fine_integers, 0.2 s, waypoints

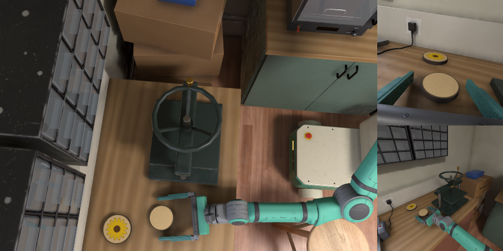R 816 435 879, 95 15 -28, 15 -99 0, 128. Camera 731 449 2166, 1 -28 -96, -100 -8 1
81626,43495,87862,-24314,-1884,-18275,12800

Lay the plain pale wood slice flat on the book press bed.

81625,43547,87793,-24411,-1894,-18106,8800
